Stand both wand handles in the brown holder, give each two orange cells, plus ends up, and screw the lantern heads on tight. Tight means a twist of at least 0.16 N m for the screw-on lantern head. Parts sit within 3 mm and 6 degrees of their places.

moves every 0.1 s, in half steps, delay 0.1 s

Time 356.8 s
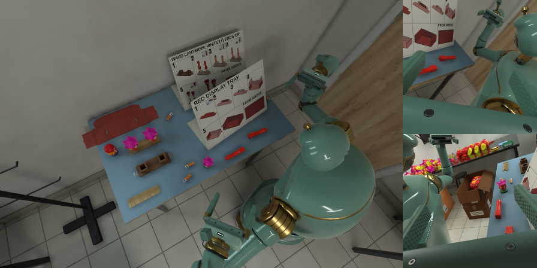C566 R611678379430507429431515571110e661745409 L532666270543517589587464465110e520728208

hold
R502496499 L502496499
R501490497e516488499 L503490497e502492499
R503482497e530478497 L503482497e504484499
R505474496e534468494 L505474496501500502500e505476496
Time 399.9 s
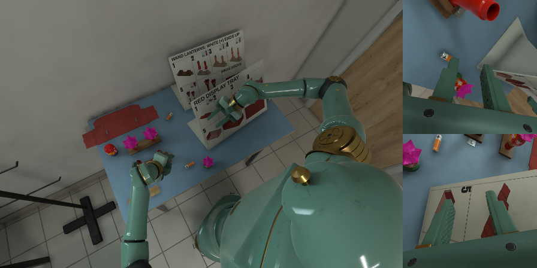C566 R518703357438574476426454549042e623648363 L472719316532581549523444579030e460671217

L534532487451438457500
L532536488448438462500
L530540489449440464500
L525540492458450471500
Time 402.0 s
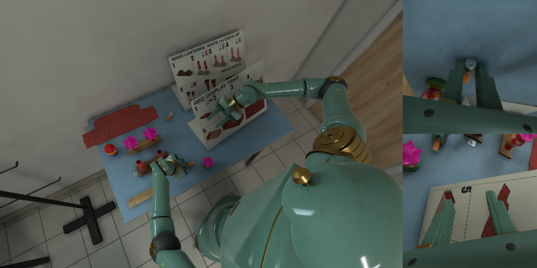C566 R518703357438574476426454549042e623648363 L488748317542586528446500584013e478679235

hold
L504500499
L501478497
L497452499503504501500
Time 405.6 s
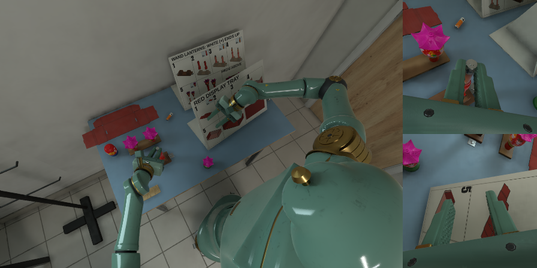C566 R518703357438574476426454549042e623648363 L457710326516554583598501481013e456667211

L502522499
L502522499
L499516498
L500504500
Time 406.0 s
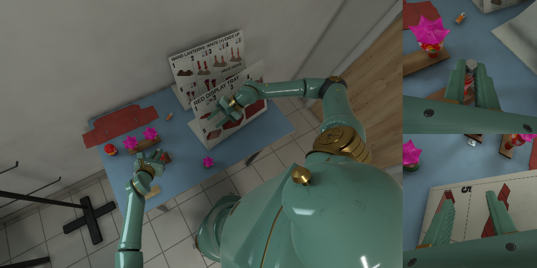C566 R518703357438574476426454549042e623648363 L457715326516554582598501481013e458669211

hold
hold
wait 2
R521498508500498500487 L499500498500500500517
R545498515 L499496498
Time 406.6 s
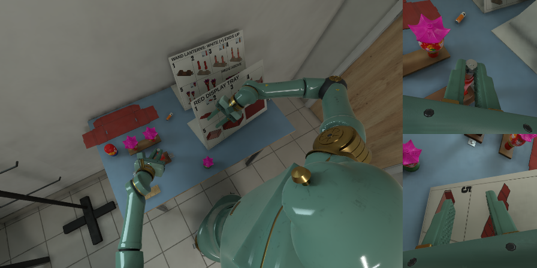C566 R518703357438574476426454549042e623648363 L457715326516554582598501481013e458669212

R566500523500500500500 L500478492
R580500527 L500458485
R585498530 L497452482
R580498529 L498458486
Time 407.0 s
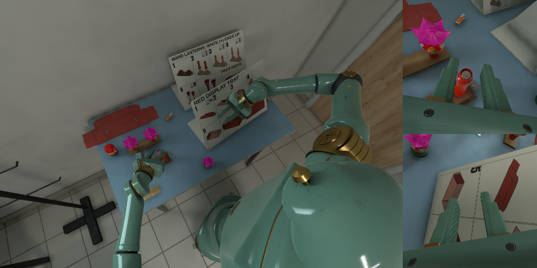C566 R531703362438574476426454549029e632638362 L457711325516554582598501481030e456667209

R564500524 L500474492
R546500519
R524500509
hold
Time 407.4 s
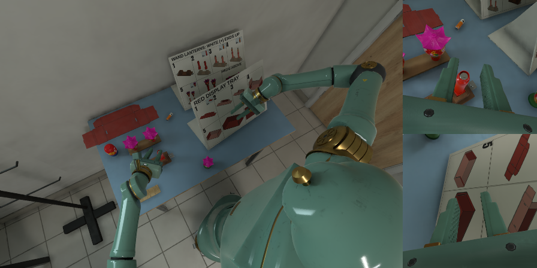C566 R545703367437574476426454549029e638625360 L457705323516554583598501481030e454665207

hold
hold
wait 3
R501498497
hold
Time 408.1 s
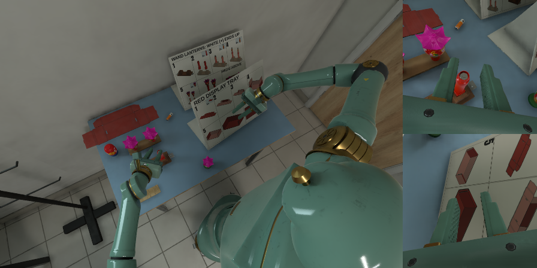C566 R545703367438574476426454549029e638625360 L457705323516554583598501481030e454665207

hold
hold
R501478502506498500500
R504452507515496500500
R512426517525492500500
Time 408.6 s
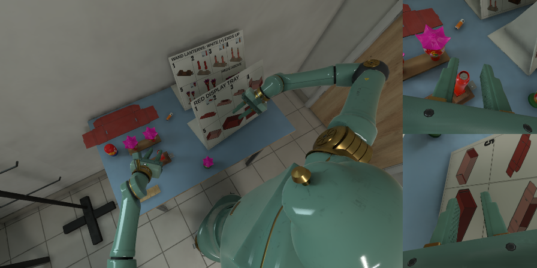C566 R546701367438575477426453548029e639623360 L457705323516554582598501481030e454665207

R520410529536488501500
R532410549547482498500
R546418565556478493500
R558438578562476489500
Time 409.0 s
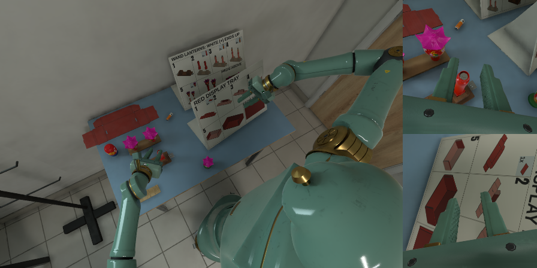C566 R550684373440579492422444527029e642605356 L457705323516554583598501481030e454665207

R569456585563474487500
R575474592562474483500
R579490593559476480500
R581506592554478477500
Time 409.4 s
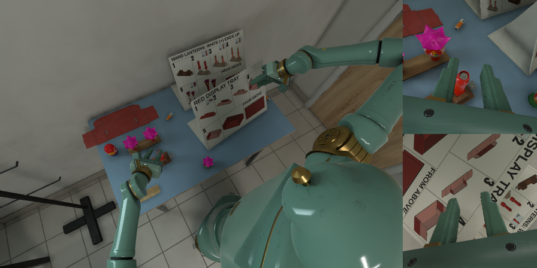C566 R564674391447583519415449486029e645591347 L457705323516554583598501481030e454665207

R582518588547480475500
R582532581542482474500
R580542574537486478500e483502518
R570546556522492485500e486512521
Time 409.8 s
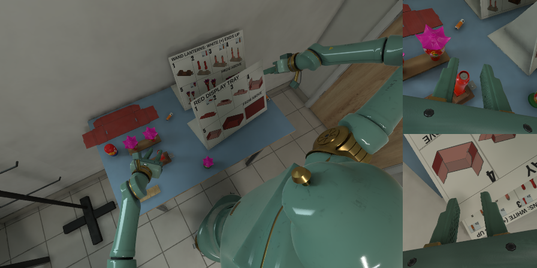C566 R581678410456580541413474459029e644589347 L457705323516554583598501481030e454665207

R559546540510496493500e472506525
R553548536505500496500e449498539
R556562531503500497500e452516542
R558580526e482548535
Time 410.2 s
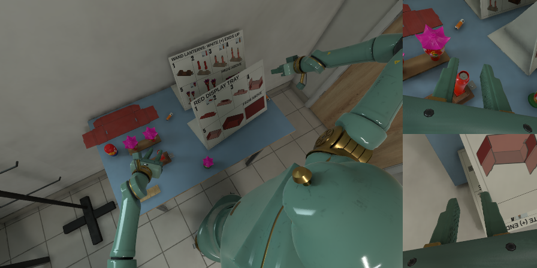C566 R594688420460578549413485453029e637589353 L457705323516554583598501481030e454665207

R558594511e512576524
R553600494500500500500e527586513
R538604475
R526602463
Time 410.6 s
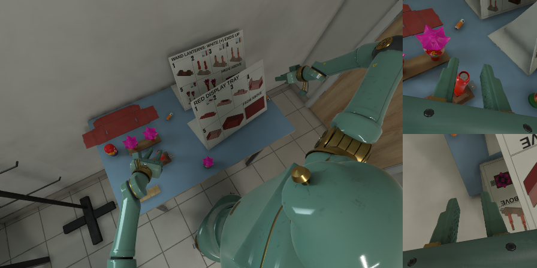C566 R605707423460578549413486452029e637603359 L457705323516554582598501481030e454665207

R518590457
R512574457
R506550467
R503530476
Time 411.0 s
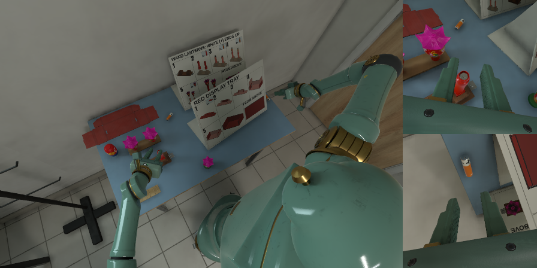C566 R609726414460578549413486452029e641618359 L457705323516554582598501481030e454665207

R500514487
hold
hold
hold
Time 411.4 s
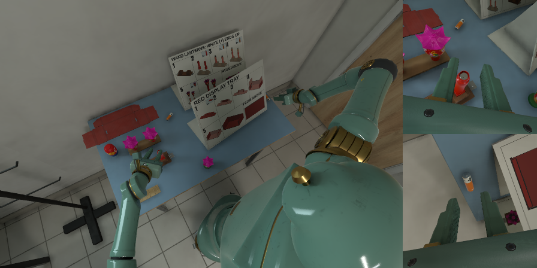C566 R610730411461578549413486452029e641621358 L457705323516554583598501481030e454665207

R490522514500502500500 L500476500
R481544527 L499450498
R477554532500502500500 L499428498
R477552532 L500414500
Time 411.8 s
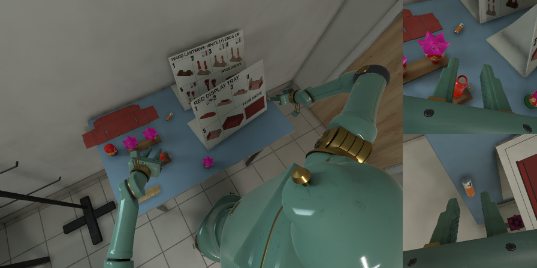C566 R607736415461578549413486453029e641627358 L457699323516554583598501481030e453663206

R479542526500502500500 L500410500
R485530519 L499414498
R493516513 L499430498
R499506504500500500471 L502448499
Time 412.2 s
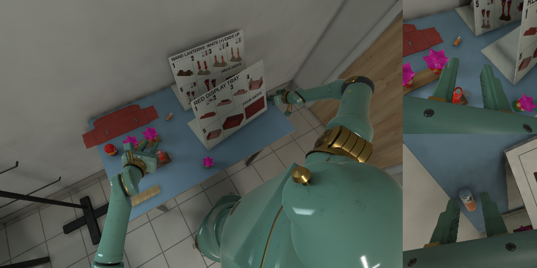C566 R603745420461578550412486454029e639640357 L456680323516554583598501481030e448655206

L502474499
L500490500
hold
R500494500
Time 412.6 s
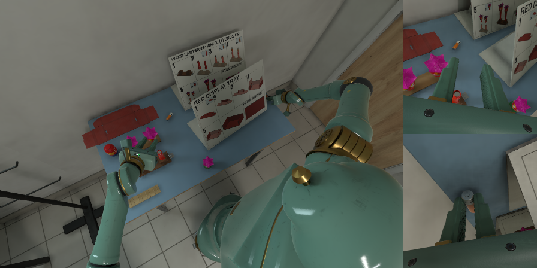C566 R603745420461578549412486454013e638641357 L456675323516554583598500481030e447652206

R500480500
R501460497 L501500497
R500434494
R497412490
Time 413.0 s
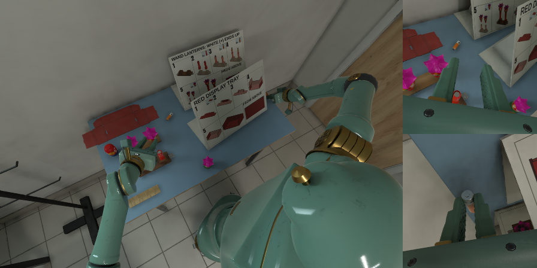C566 R603739420462578549412486454013e639637358 L457675323516554583598500481030e447652206

R493398485500500500500
R490394482e491386505
R483392480499500503500e474380504
R476394478495500504500e462380499
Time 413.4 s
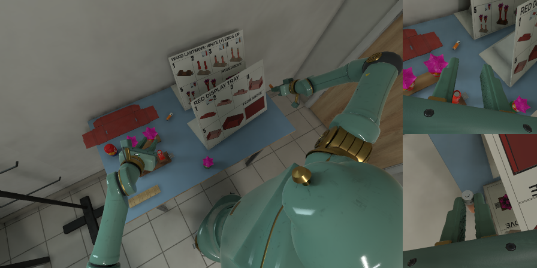C566 R602718417462578550412486454013e640615359 L457675323516554583598500481030e447652206

R471394474492502507500e461384489
R465396469488502508500e475398474
R464400465484502509500e488410462
R463402463483504512500
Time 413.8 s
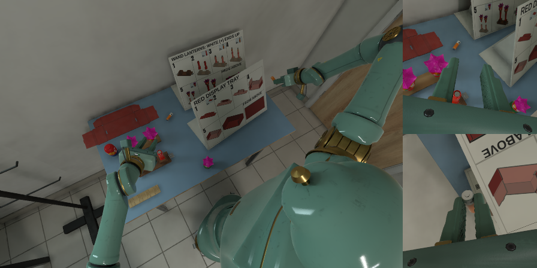C566 R596696412459579545412480456013e632590357 L456675323516554583598500481030e447652206

R460404460481504512500
R453406456477504513500
R445412450474504512500e409414463
R442416447473504513500e437430453
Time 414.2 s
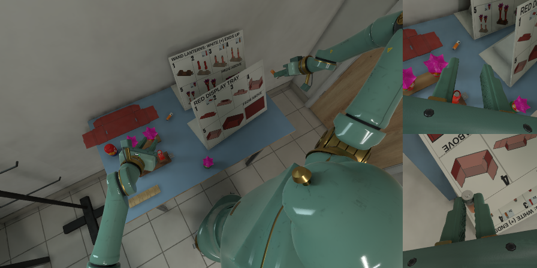C566 R587676403454581535413467463013e621570349 L457675323516554583598500481030e447652206

R440420443471504513500e491450444
R438424442466504513500e540470441
R436430442464506513500e554488452
R433438439464508511500e541494464
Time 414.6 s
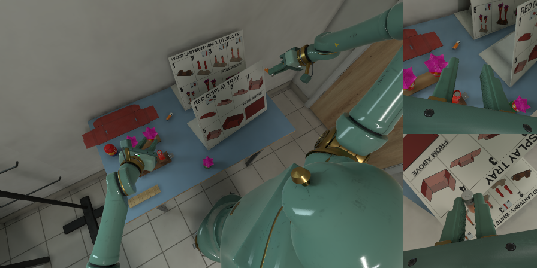C566 R574659392447583519416452475013e617559338 L457675323516554583598500481030e447652206

R425448433459508511500e521496481
R420460431455508510500e504500499
R419484427450508509500e486508521 L500500500
R422512430449508510500
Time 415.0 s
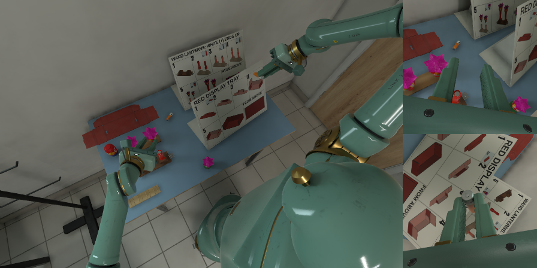C566 R557649377442581497419442496013e622558333 L456675323516554583598500481030e447652206

R439544446454508508500
R461564464464506505500
R484558482480504502500
R496540493
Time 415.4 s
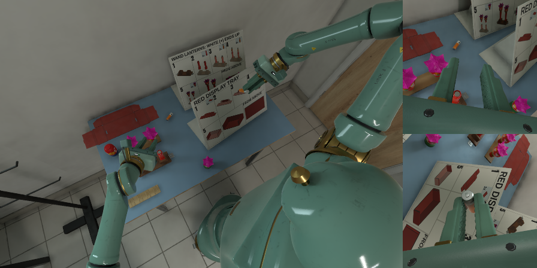C566 R546659367438575477422440518013e617564345 L456675323516554583598500481030e447652206

R499520496
R499506498500500500500
hold
hold
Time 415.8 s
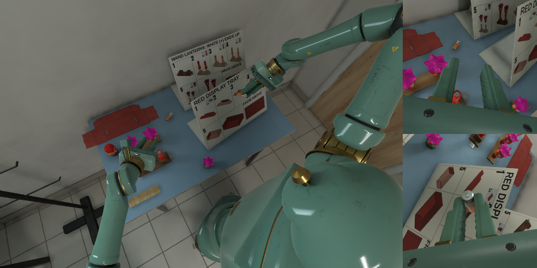C566 R546663367438574476422440519013e617568349 L456675323516554583598500481030e447652206

R502500499
hold
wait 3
L501498497 B501501500
B503505500
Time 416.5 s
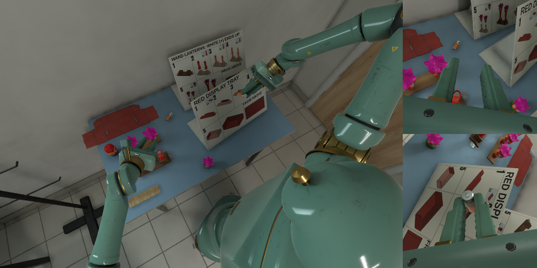C566 R546663367438574476422440519013e617568349 L457675323516554583598500481030e447652206

B507511500
B511517500
L496500499500500500500 B515523500
B518528500
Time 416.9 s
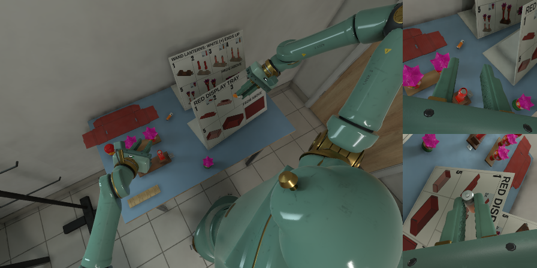C566 R540663365437574476422440519013e612568347 L451675321516554583598500481030e442652204

L497500499 B521532499
B524536499
B526540500
L497500499 B528543500
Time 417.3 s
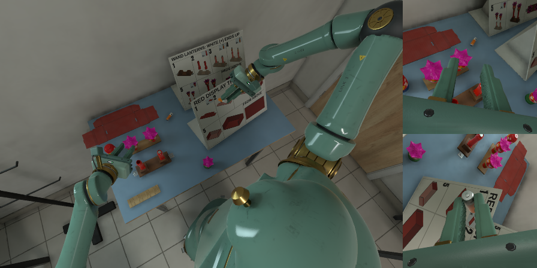C566 R524663360437574476422440519013e597568342 L434675316516554583598501481030e427652200

B529545500
B530547499
B531547499
B531546500
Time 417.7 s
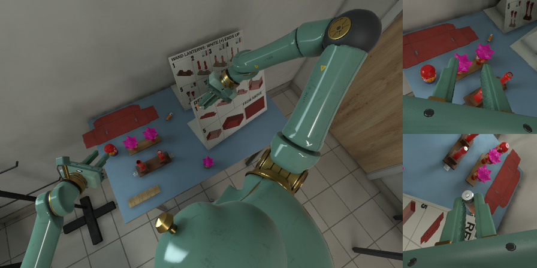C566 R502663352438574476422440519013e575568335 L412675308516554583598501481030e405652192

B530545500
B528544500
B526542499
B524538499
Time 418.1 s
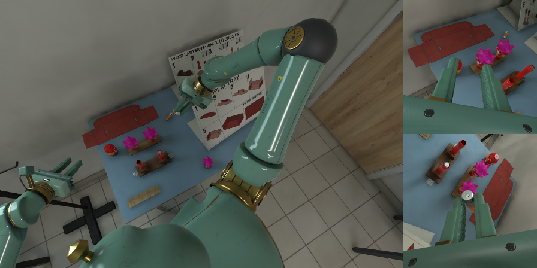C566 R480663345438574476422441519013e553568328 L390675301516554583598500481030e383652186

B522533500
B520529500
B516524500
B512519500
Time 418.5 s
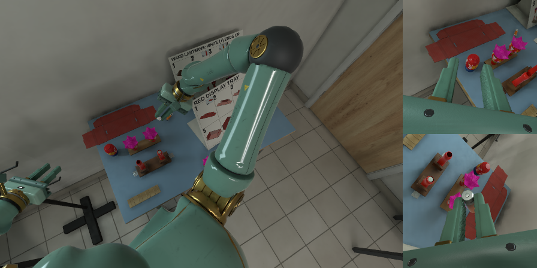C566 R464663340438574476422441519013e537568322 L375675297516554583598500480030e367652180

B508513500
B505507500
hold
hold
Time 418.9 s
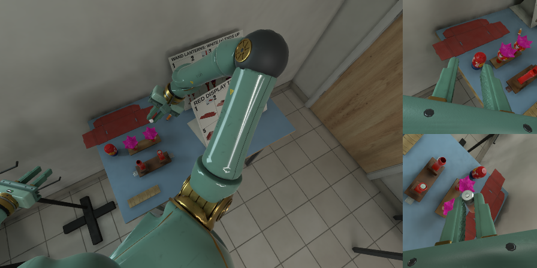C566 R459663338438574476422441519013e530568320 L369675295516554583598500480030e360652178

hold
hold
hold
hold
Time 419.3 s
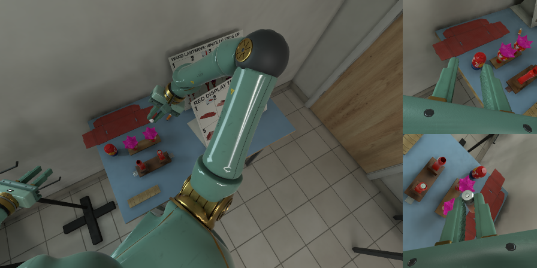C566 R459663338437574476422440519013e530568320 L370675295516554583598500481030e360652178

hold
hold
hold
R486512496495508506500
R472528492489514512500e511538530
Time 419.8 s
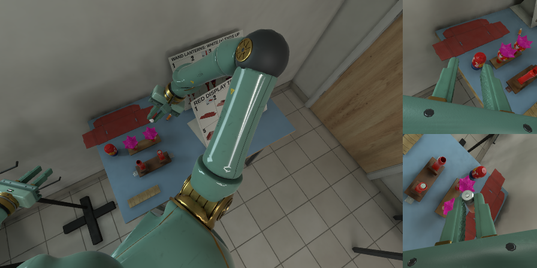C566 R459663338437574476422440519013e530568320 L370675295516554583598501480030e360652178

R467540487486520515500e516552537
R464542486484526516500e520560538
R465546482479530513500e529574539
R466550479476532512500e541592537
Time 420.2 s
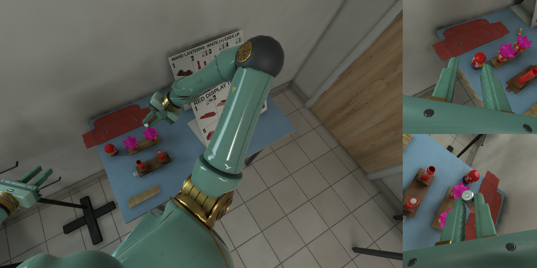C566 R452670337428566479431436535013e533578327 L370675295516554583598500481030e360652178

R471552475474536510500e551608530
R477554474473536506500e557618520
R484556467469536501500
R488556462466536498500
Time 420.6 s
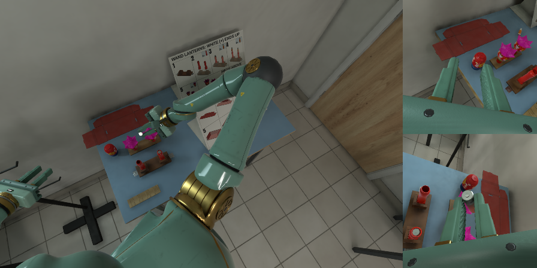C566 R446682332419557486448442562013e542600334 L370675295516554583598501481030e360652178

R493552458465534494500
R498550454464532492500
R503546451463528490500
R507540448465524490500
